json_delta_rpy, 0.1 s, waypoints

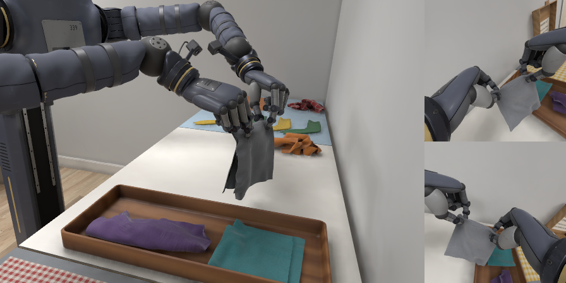R 643 -65 207, 33 29 -90, 94 -16 30, 0, tips 17 40 123, 17 56 125, 7 45 62, -10 42 56, -22 42 51. L 664 27 206, 16 -41 -90, -91 30 -29, 0, tips 16 -40 123, 16 -56 124, 7 -45 63, -10 -43 56, -22 -42 51. Base. Camera 833 -618 401, -39 86 -34, 90 43 4

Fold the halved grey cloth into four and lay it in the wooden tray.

{"right": {"position": {"x": 28.7, "y": -31.8, "z": -1.9}, "rotation": {"roll": -0.5, "pitch": -3.5, "yaw": 5.0}, "thumb": {"thumb_x": -0.1, "thumb_y": 12.5, "thumb_z": -4.9}, "index": {"index_x": 1.7, "index_y": -13.2, "index_z": -5.2}, "middle": {"middle_x": 0.0, "middle_y": -0.7, "middle_z": 0.7}, "ring": {"ring_x": -0.2, "ring_y": -0.5, "ring_z": 0.4}, "little": {"little_x": 0.3, "little_y": 0.0, "little_z": 0.0}}, "left": {"position": {"x": 20.6, "y": -30.5, "z": 0.2}, "rotation": {"roll": -1.5, "pitch": -3.5, "yaw": 5.0}, "thumb": {"thumb_x": 1.2, "thumb_y": -13.0, "thumb_z": -5.0}, "index": {"index_x": 2.0, "index_y": 12.9, "index_z": -5.1}, "middle": {"middle_x": 0.0, "middle_y": -0.1, "middle_z": 0.0}, "ring": {"ring_x": -0.2, "ring_y": -0.2, "ring_z": -0.4}, "little": {"little_x": 0.6, "little_y": 0.9, "little_z": 0.6}}, "base": {"forward": -0.2, "left": 0.0, "turn_left": 0.0}}
